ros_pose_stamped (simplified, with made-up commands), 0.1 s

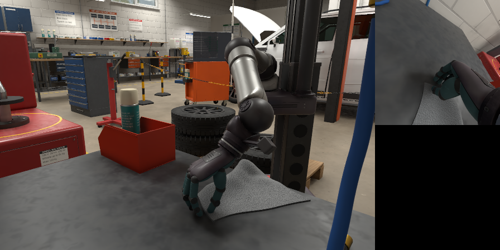R 378 669 16, 3 4 -100, 98 21 4, 13, tips 15 33 124, 21 61 125, 4 61 126, -12 62 121, -28 63 109. Camera 430 1182 346, -3 -97 -26, -100 3 0
pose: {position: {x: 0.3782, y: 0.6691, z: 0.0157}, orientation: {x: 0.627, y: 0.778, z: 0.026, w: 0.002}}
gripper: {position: 0.0126}
thumb: {thumb_x: 0.0147, thumb_y: 0.0332, thumb_z: 0.1239}
index: {index_x: 0.0210, index_y: 0.0608, index_z: 0.1254}
middle: {middle_x: 0.0041, middle_y: 0.0608, middle_z: 0.1256}
ring: {ring_x: -0.0122, ring_y: 0.0618, ring_z: 0.1214}
little: {little_x: -0.0278, little_y: 0.0630, little_z: 0.1092}

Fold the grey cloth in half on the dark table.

pose: {position: {x: 0.3764, y: 0.6682, z: 0.0194}, orientation: {x: 0.624, y: 0.781, z: 0.019, w: 0.004}}
gripper: {position: 0.0369}
thumb: {thumb_x: 0.0157, thumb_y: 0.0182, thumb_z: 0.1249}
index: {index_x: 0.0211, index_y: 0.0708, index_z: 0.1254}
middle: {middle_x: 0.0041, middle_y: 0.0718, middle_z: 0.1256}
ring: {ring_x: -0.0122, ring_y: 0.0718, ring_z: 0.1214}
little: {little_x: -0.0278, little_y: 0.0740, little_z: 0.1092}
